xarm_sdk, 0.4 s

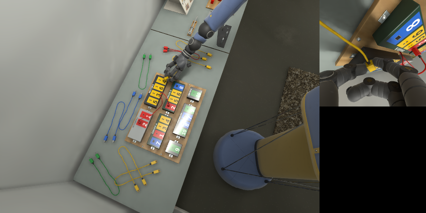R 735 -422 920, 60 51 -62, -30 86 42, 0, tips 0 -22 166, 15 8 174, -15 -26 118. Base. Camera 703 134 2005, 6 -32 -95, -100 -4 -5
arm.set_servo_cartesian([734.9, -422.5, 920.1, 145.9, 42.0, 175.1])
arm.set_gripper_position(0)
arm.move_thumb(0.0, -22.5, 165.5)
arm.move_index(15.2, 8.1, 174.2)
arm.move_middle(-15.2, -25.8, 118.3)
base.move(0.0, 0.0, 0.0)

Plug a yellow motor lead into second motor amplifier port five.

arm.set_servo_cartesian([734.6, -421.7, 937.4, 145.9, 42.1, 175.1])
arm.move_thumb(0.0, -11.8, 163.1)
arm.move_index(15.2, 2.4, 171.5)
arm.move_middle(-15.2, -25.0, 118.2)
